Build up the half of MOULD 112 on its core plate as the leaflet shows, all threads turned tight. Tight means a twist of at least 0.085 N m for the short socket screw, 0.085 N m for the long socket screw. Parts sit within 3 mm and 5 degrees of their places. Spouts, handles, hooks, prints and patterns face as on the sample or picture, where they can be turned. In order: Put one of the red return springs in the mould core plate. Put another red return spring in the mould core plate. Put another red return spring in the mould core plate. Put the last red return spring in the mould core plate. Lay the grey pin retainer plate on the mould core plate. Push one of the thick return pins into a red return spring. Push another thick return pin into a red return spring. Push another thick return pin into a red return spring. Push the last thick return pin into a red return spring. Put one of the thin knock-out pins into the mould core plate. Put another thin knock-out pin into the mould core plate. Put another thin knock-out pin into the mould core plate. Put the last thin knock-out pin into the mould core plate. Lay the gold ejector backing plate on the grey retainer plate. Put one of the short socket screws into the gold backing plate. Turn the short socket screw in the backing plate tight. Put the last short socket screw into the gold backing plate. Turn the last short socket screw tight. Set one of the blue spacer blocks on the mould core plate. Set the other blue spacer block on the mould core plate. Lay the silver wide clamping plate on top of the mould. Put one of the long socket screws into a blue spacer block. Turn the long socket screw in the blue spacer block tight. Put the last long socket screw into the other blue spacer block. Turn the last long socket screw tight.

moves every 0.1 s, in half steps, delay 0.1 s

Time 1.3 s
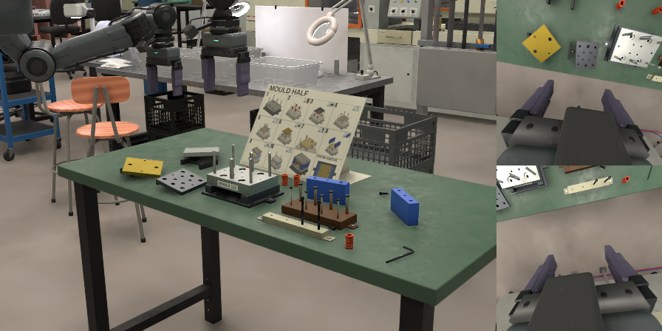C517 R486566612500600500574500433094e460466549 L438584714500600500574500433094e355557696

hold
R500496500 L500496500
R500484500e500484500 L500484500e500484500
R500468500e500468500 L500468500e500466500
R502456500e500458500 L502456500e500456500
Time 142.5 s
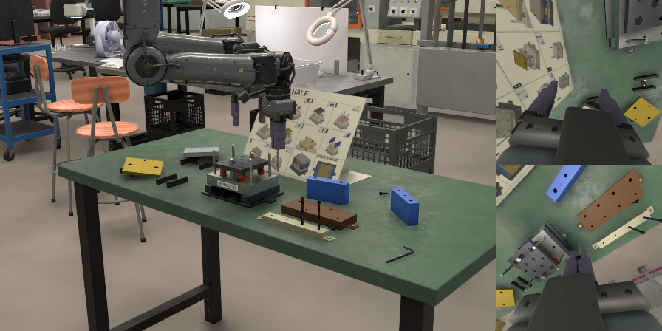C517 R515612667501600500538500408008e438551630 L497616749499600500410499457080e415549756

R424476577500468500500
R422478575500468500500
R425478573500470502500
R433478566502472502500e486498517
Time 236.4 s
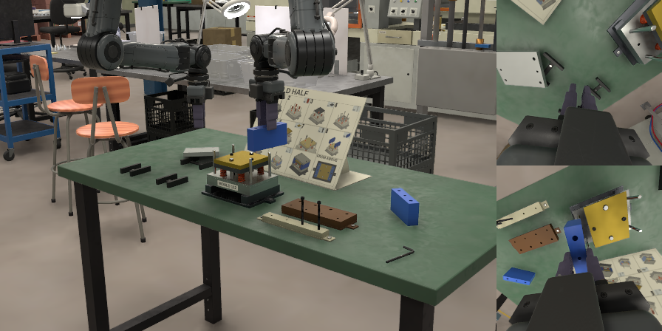C517 R509603683500600500435500576027e531542596 L459616744500600500485500401014e403548674

R480506502500482500500
R494514501500490500500
R500516500
R500512500
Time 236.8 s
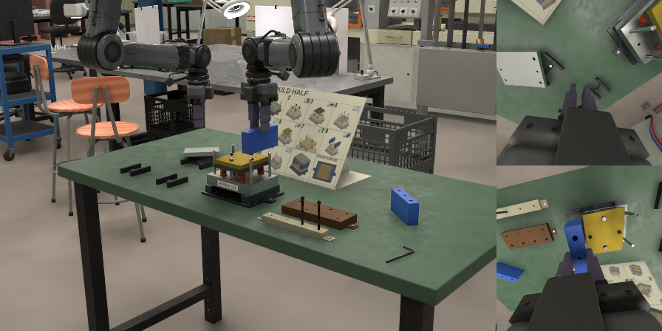C517 R505606683501600500426500567027e534544599 L459616744500600500485500401014e403548674

R500506500
hold
hold
R501502502
R501510502
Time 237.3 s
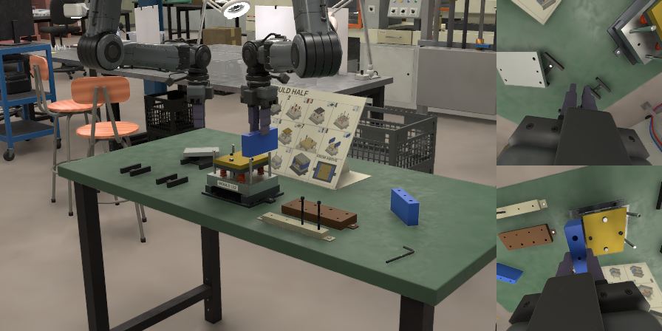C517 R505608683500600500426500567027e535544600 L459616744500600500485500401014e403548674

R500510500
R500508500
R498506501
R500506500
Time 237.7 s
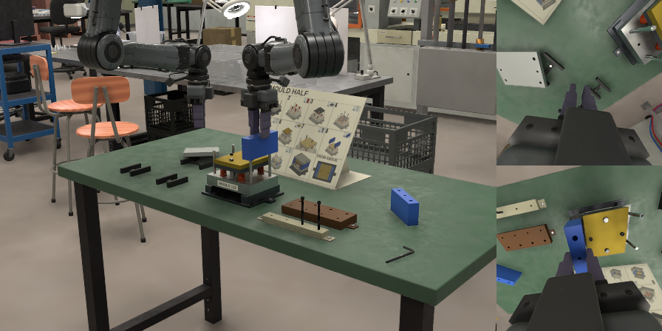C517 R505610683500600500426500567027e536544601 L459616744500600500485500401014e403548674

hold
hold
hold
R501510502
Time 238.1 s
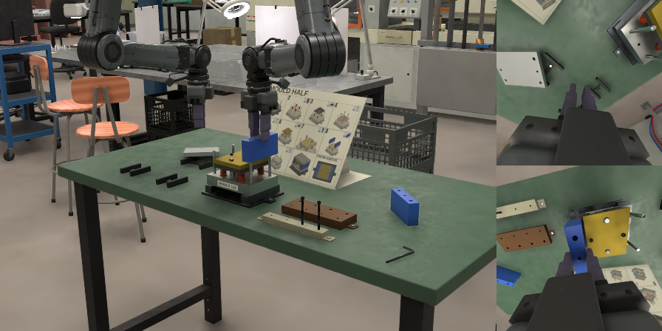C517 R505611683500600500426500567027e537544601 L459616744500600500485500401014e403548674

R500524500
R500536500
R500546500
R501548502
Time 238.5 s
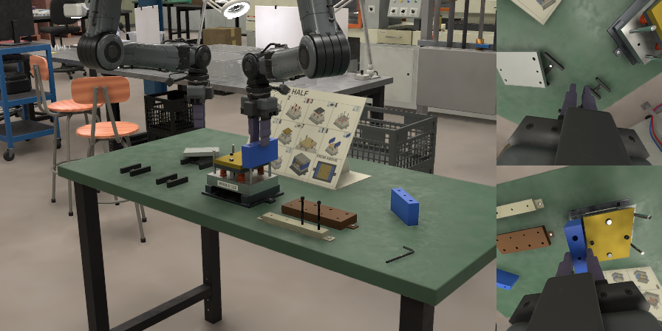C517 R505617683500600500426500567027e540544603 L459616744500600500485500401014e403548674

R502542499
R500530500
R500520500500498500510
R500508500500498500503
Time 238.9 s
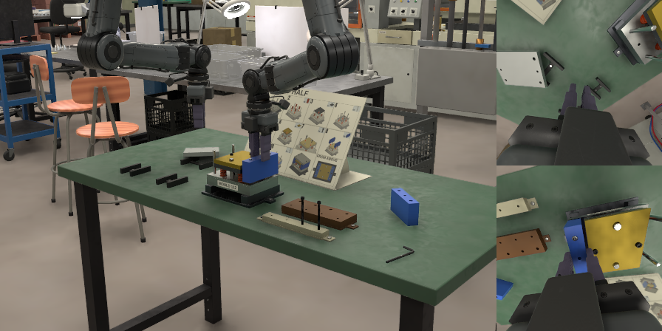C517 R505627683500600500426500568027e545545608 L459616744500600500485500401014e403548674

hold
hold
hold
hold
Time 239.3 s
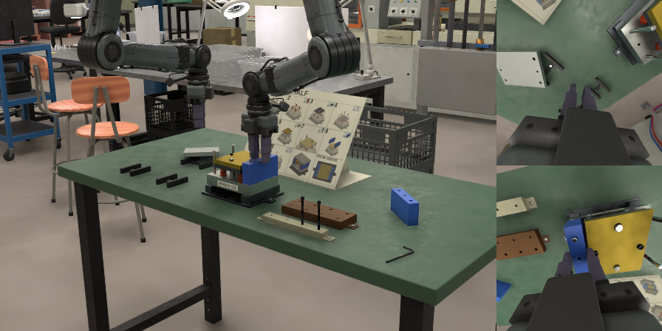C517 R505627683500600500426500567030e545545608 L459616744500600500485500401014e403548674

hold
R500486500
R500472500
R500466500
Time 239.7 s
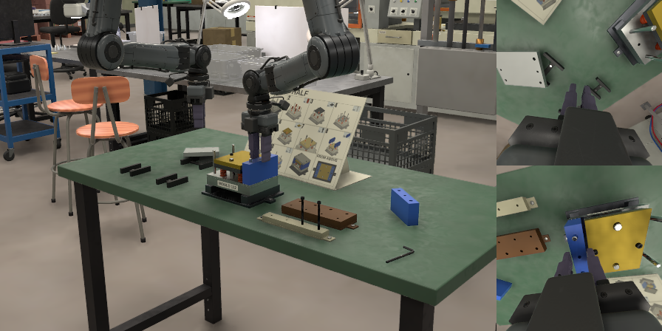C517 R505625683500600500426500567030e545545608 L459616744500600500485500401014e403548674

R500468500
R500480500
hold
hold
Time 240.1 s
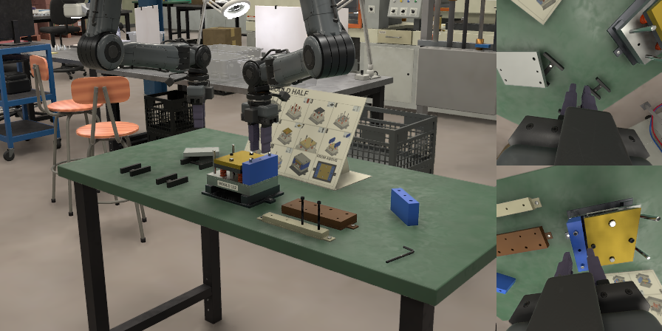C517 R505620683500600500426500567030e542544605 L459616744500600500485500401014e403548674

hold
B500502497
B500508486
B501516471
B502524457
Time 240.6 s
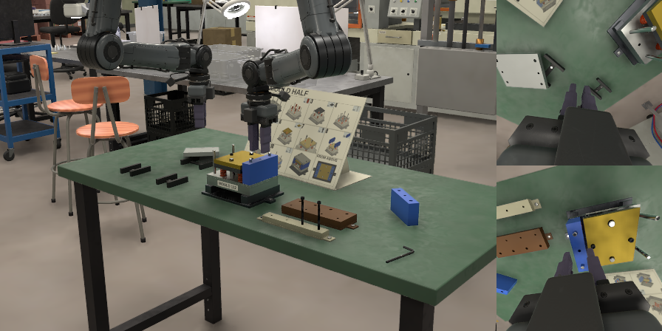C517 R504620683500600500428500569030e540545604 L460616745500600500482500402014e402548676

B503531445
B503535437
B503538432
B504539429
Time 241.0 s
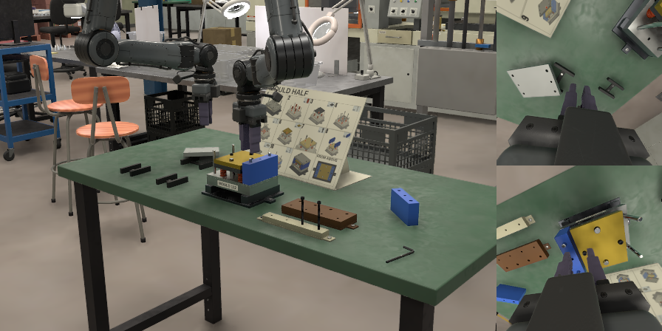C517 R497620685500600500441500581030e521545601 L464616753500600500465500406014e396548694

B504538431
B503535436
B503530445
B502524457
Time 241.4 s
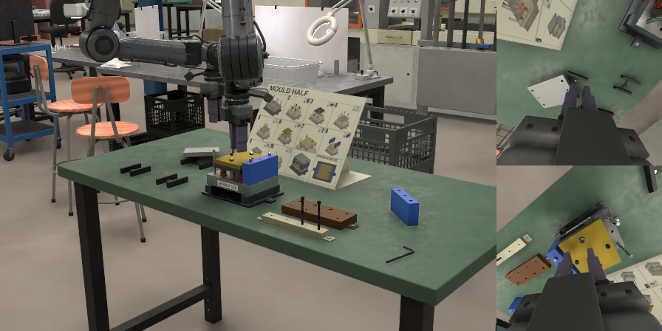C517 R489620688500600500459500591030e495545600 L471616762500600500447500415014e392548718

B501517470
B500508485
hold
hold
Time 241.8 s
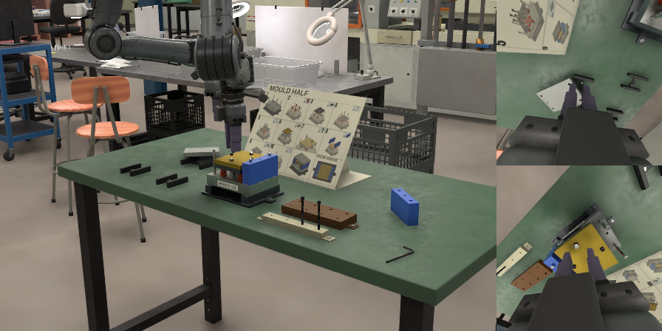C517 R487620689500600500466500594030e483545602 L474616764500600500440500420014e392548729

hold
hold
hold
R500498500500500500515
R503492499500504500500
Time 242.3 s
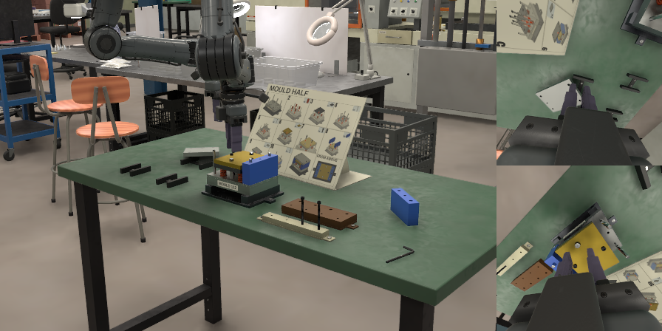C517 R487620689500600500466500594030e483545602 L474616764500600500440500420014e392548729

R509486497500510500500
R527490489500518500500
R546498480500524500500
R565506474500530500500
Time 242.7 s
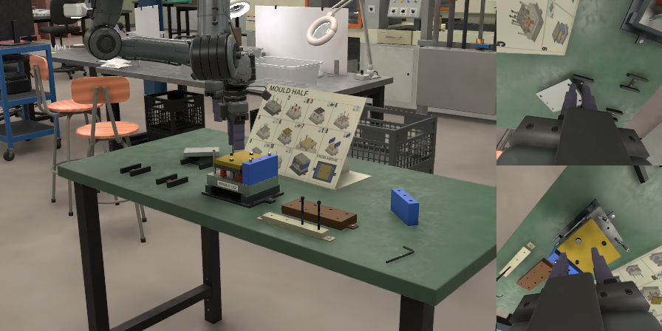C517 R490618688500600500473500596045e480544601 L474616764500600500440500420014e392548729

R577510470500536500500
R581512467500538500500
R582514466500538500500
R582514466498536499500
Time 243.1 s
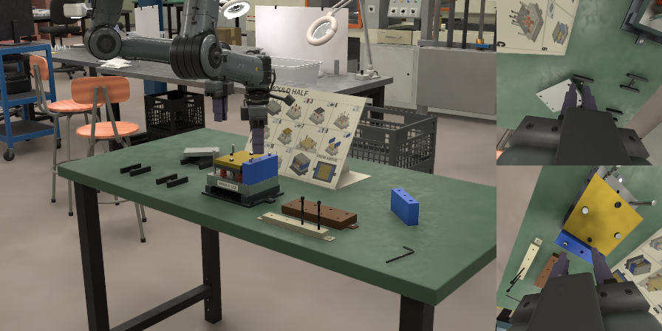C517 R506620681500600500499500600045e469544603 L474616764500600500440500420014e392548729

R584512467499536497500
R585510465499538497500
R584512464500538500500
R583512468500536500500
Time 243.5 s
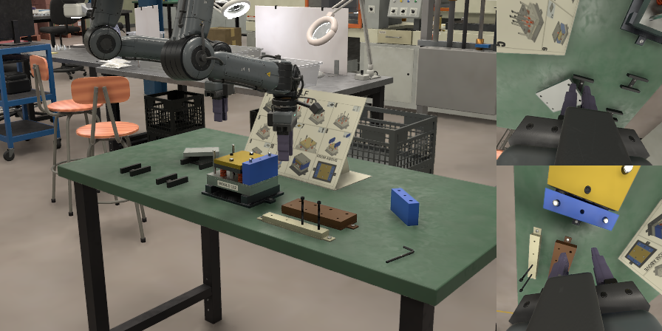C517 R524623673500600500528500596045e465546611 L474616764500600500440500420014e392548729

R583512468498536499500
R585512465498538499500
R584512467500538500500
R584512467501536498500
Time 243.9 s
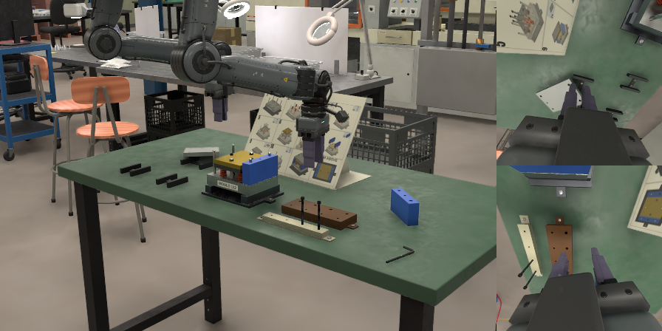C517 R543626666500600500554500584045e470549622 L474616764500600500440500420014e392548729

R582512466499536497500
R582512466498538499500e553504525
R584510467500538500500
R583512468500536500500
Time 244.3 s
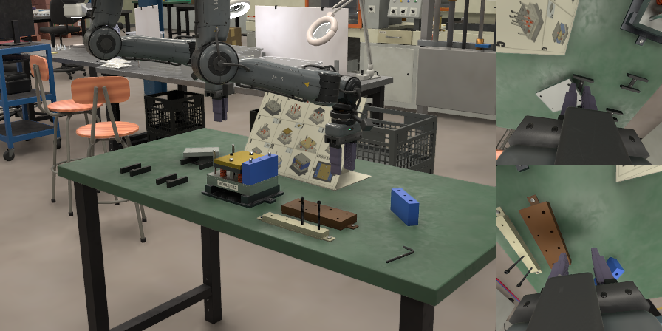C517 R561629658500600500576500566045e481551628 L474616764500600500440500420014e392548729

R584512464498536499500
R584510464498538499500
R582512466498538499500
R577510470498534499500
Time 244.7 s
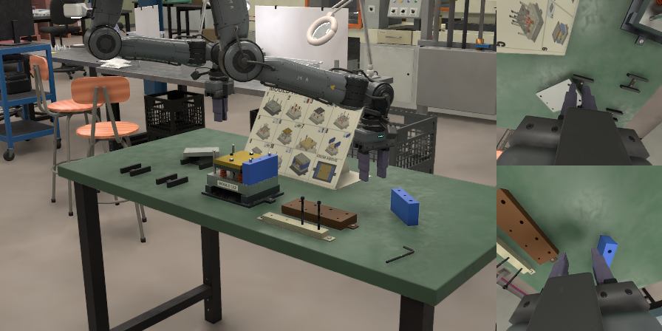C517 R580632651500600500591500541045e496550632 L474616764500600500440500420014e392548729

R571510472500532500500
R552506479501524498500
R532504488501514498500
R512504493
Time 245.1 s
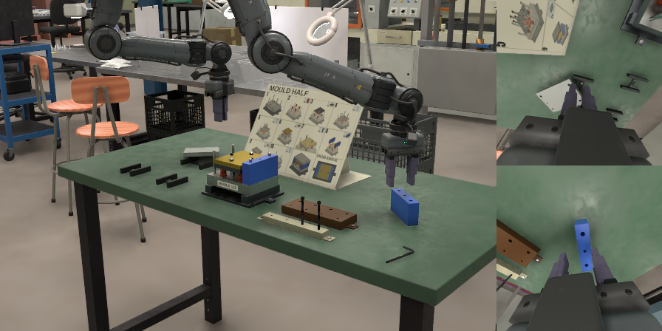C517 R595634645500600500598500519045e512545634 L475616764500600500440500420014e392548729

R504500498
R500498500498500499500
R499500502
hold
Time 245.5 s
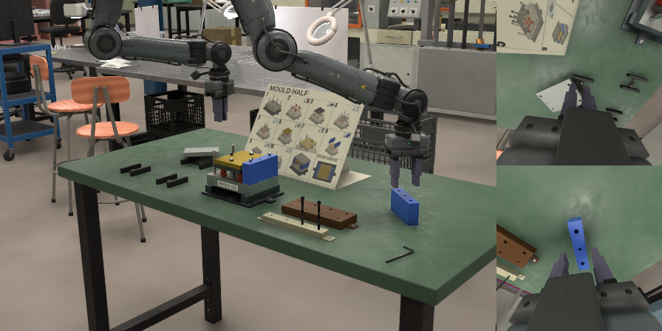C517 R597634644500600500599500516045e514545634 L474616764500600500440500420014e392548729

hold
hold
hold
R500508500500500500492
R502518501
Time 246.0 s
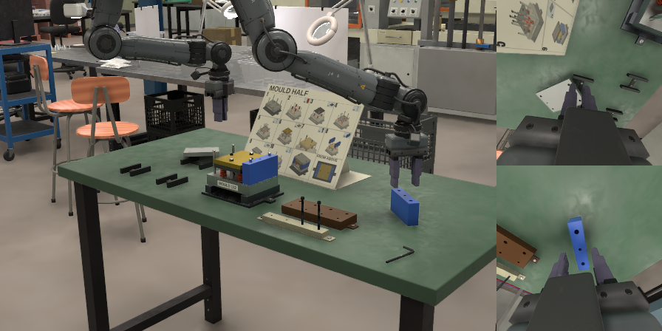C517 R597634644500600500599500516045e514545634 L474616764500600500440500420014e392548729

R503528499
R503532499
R500528500
R502520501
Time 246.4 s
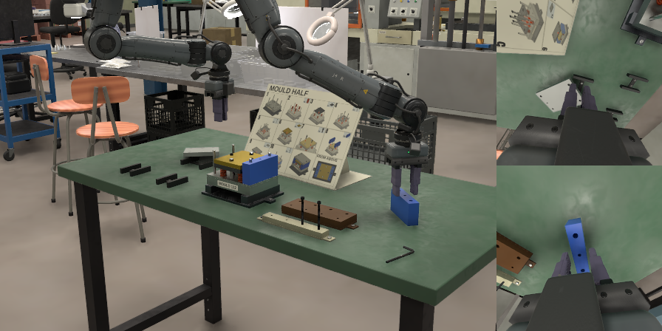C517 R597640644500600500599500516037e518543634 L474616764500600500440500420014e392548729

R500512500
hold
hold
R500500500500500500480
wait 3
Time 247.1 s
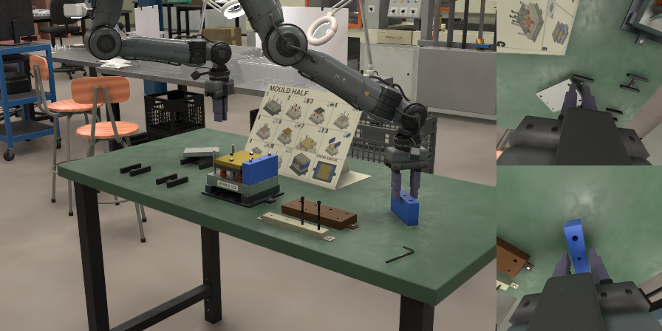C517 R597643644500600500599500516037e520542634 L474616764500600500440500420014e392548729

hold
hold
hold
hold
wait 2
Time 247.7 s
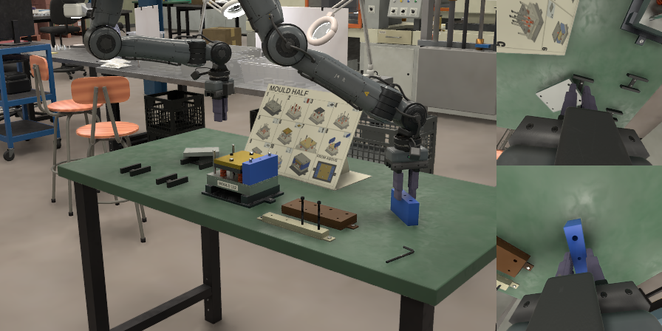C517 R597643644500600500599500516027e520542634 L474616764500600500440500420014e392548729

R502500501
hold
hold
R502486501
R502468501500502500500
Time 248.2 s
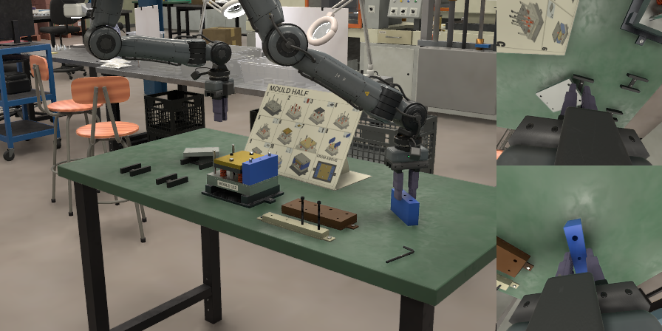C517 R597642644500600500599500516027e520542634 L474616764500600500440500420014e392548729

R499442502500508500500
R491418506500512500500
R473408516500518500500
R455412525500522500500
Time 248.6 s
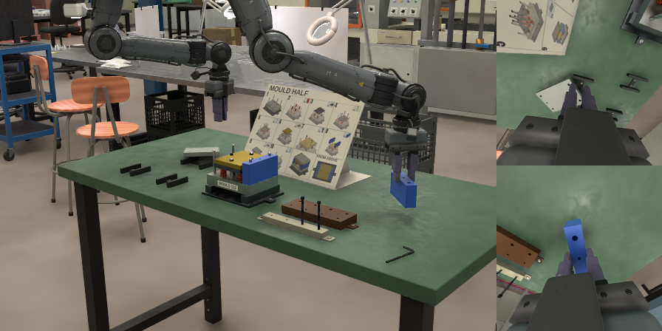C517 R596628646500600500600500509027e512545634 L474616764500600500440500420014e392548729

R431430536500522500500
R416448543500520500500
R408468549502518501500
R407478551502518501500
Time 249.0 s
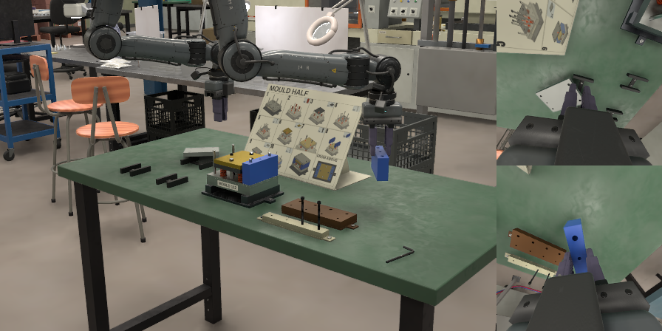C517 R579615654500600500600500493027e493550636 L474616764500600500440500420014e392548729

R405482553500518500500
R407482551500516500500
R404482552500516500500
R407482551500518500500
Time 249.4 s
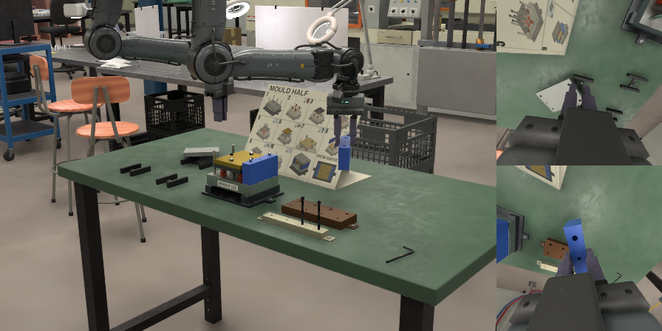C517 R558611665501600500598499480027e476551633 L474616764500600500440500420014e392548729

R407482551501518503500
R407482551501516503500e474490449
R407482551500516500500
R405482550500516500500
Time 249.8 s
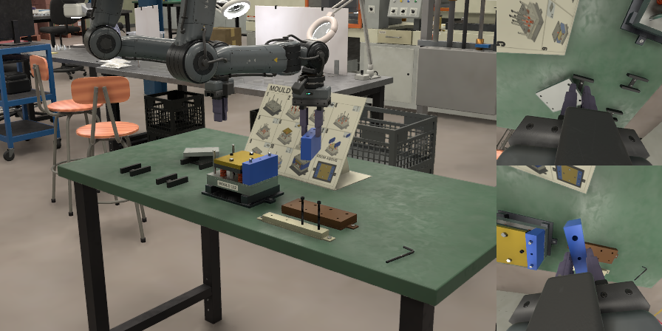C517 R537607677500600500594500467027e466549623 L474616764500600500440500420014e392548729

R407480551500516500500
R407480551500516500500
R407482551500518500500
R408482552502518501500
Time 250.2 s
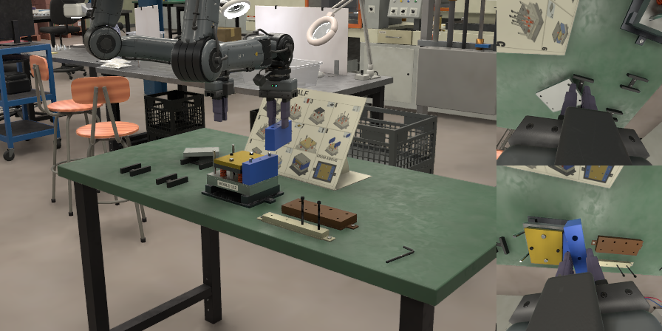C517 R515604688500600500589500455027e470547610 L474616764500600500440500420014e392548729

R408480552502516501500
R407480551500516500500
R409482550500516500500
R415486549500516500500
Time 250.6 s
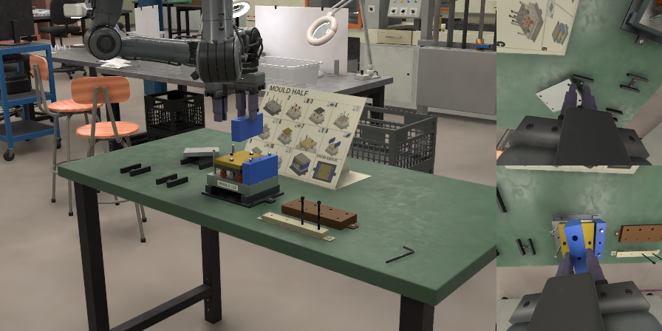C517 R494600699500600500583500444027e483547609 L474616764500600500440500420014e392548729

R429500542500516500500
R449516531500514500500
R473528518500510500500
R491532511500506500500
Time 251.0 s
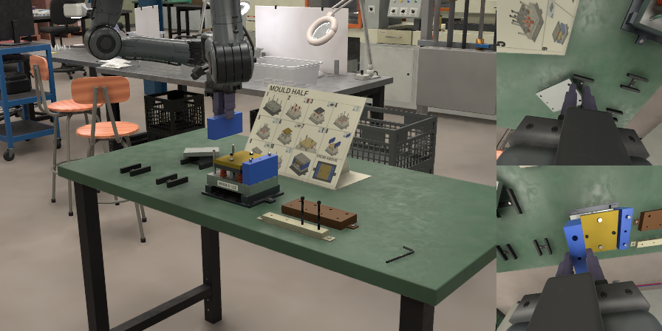C517 R480602707500600500576500435027e489549617 L474616764500600500440500420014e392548729

R501526503
R500514500
R502506501
hold
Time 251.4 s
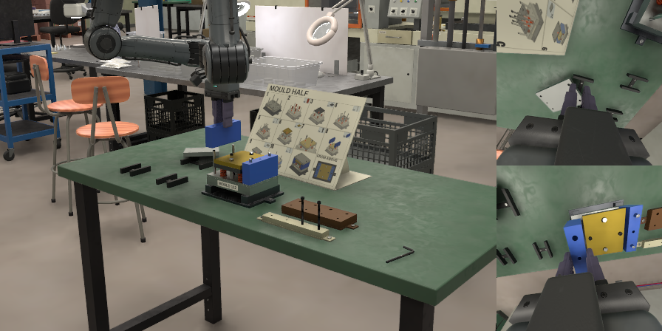C517 R479607707500600500574500433027e486549618 L474616764500600500440500420014e392548729

R502496501
hold
hold
R500504500
R498510499
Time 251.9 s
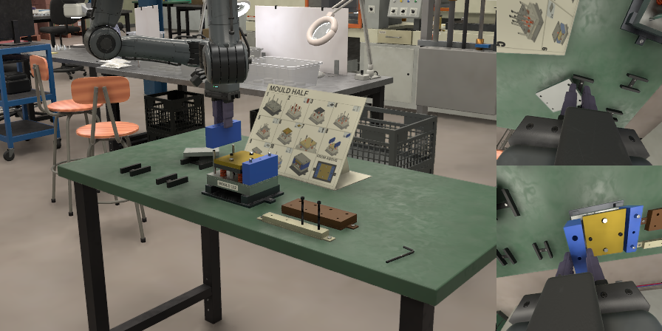C517 R479608707500600500574500433027e486549618 L474616764500600500440500420014e392548729

R498510499
R500508500
R500506500
R500504500
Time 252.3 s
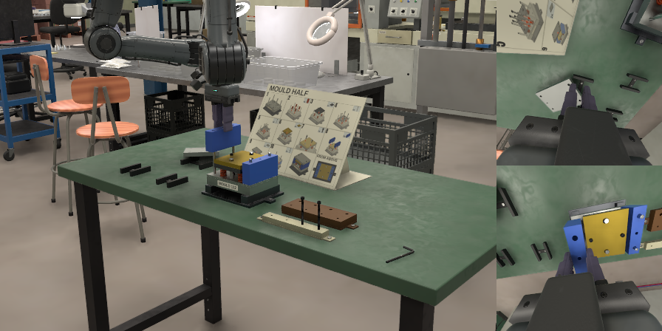C517 R479611707500600500574500433027e485549618 L474616764500600500440500420014e392548729

R501502498
hold
hold
hold
R499508502
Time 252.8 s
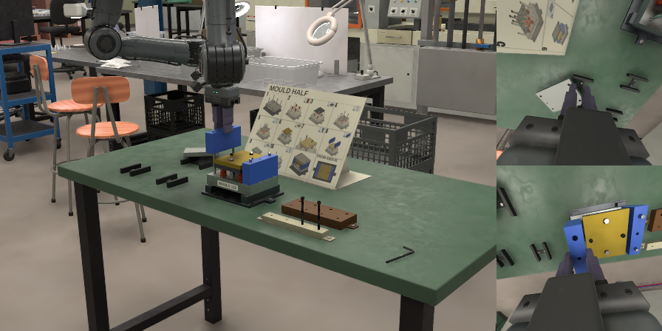C517 R479611707500600500574500433027e484549618 L474616764500600500440500420014e392548729

R500522500
R500536500
R500544500
R499546502
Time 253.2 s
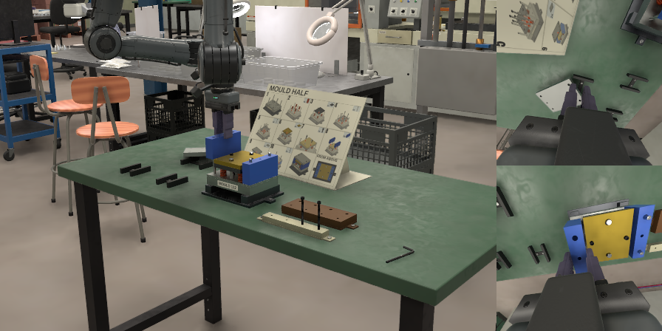C517 R479617707500600500574500433027e482549618 L474616764500600500440500420014e392548729

R500542500
R502528501
R500518500500500500510
R500508500500502500503
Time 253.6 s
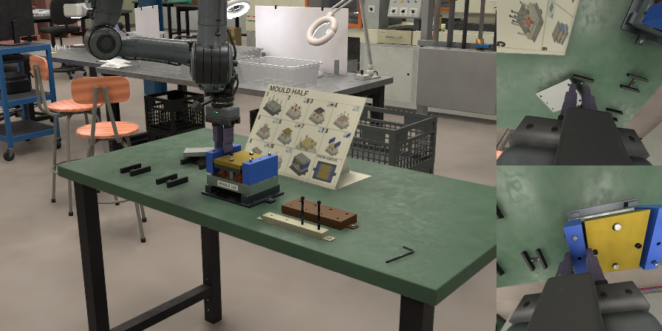C517 R479626707500600500574500433027e477550620 L474616764500600500440500420014e392548729

R500500500
R500500500500500500500
hold
R501500498
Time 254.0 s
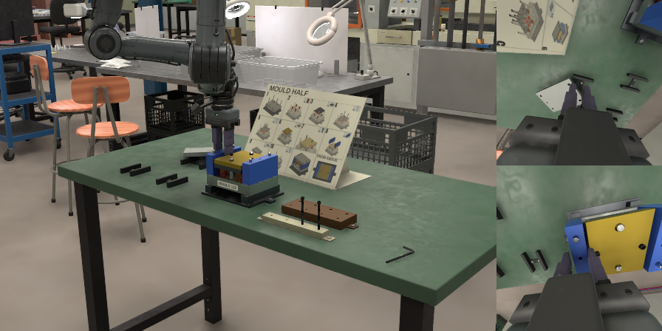C517 R479628707500600500574500433030e477550621 L474616764500600500440500420014e392548729

hold
hold
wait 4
R498498499
hold
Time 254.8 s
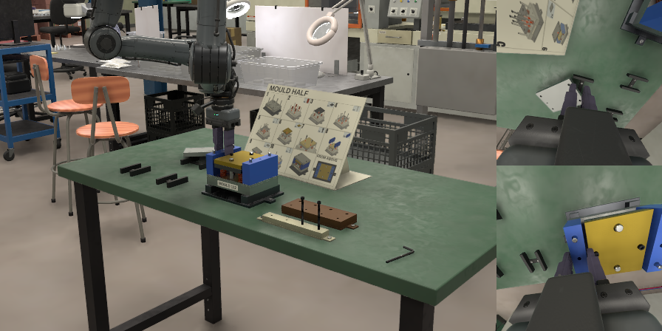C517 R479628707500600500574500433030e477550621 L474616764500600500440500420014e392548729

R500500500
hold
R500498500
R500486500
R500472500
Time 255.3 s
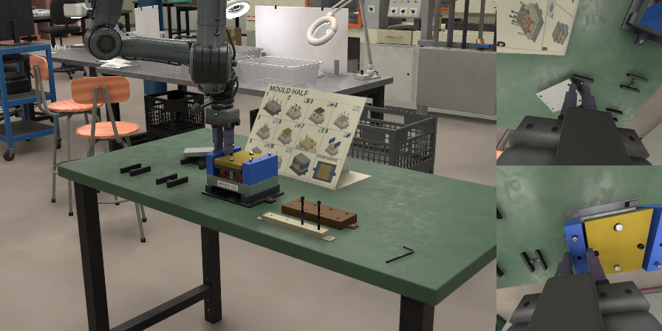C517 R479627707500600500574500433030e477550620 L474616764500600500440500420014e392548729

R500466500
R500470500
R500482500
hold
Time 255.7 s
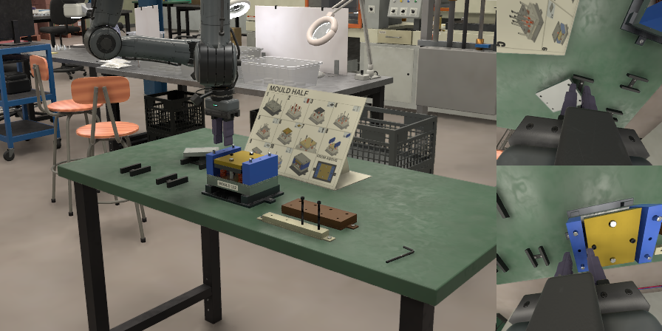C517 R479620707500600500574500433030e480550619 L474616764500600500440500420014e392548729

hold
hold
B499502500
B497510500
B495522501
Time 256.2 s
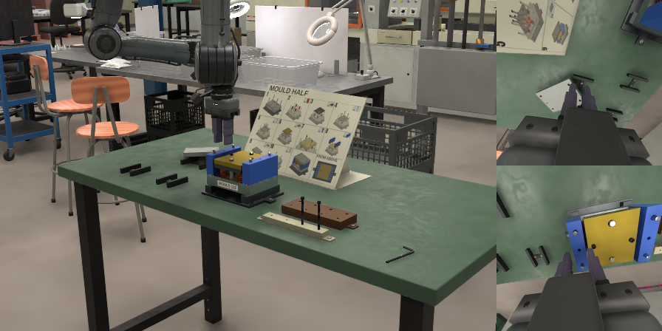C517 R478620707500600500574500433030e480550619 L474616764500600500440500420014e392548729

B492533501
B490543500
B488551500
B486557501
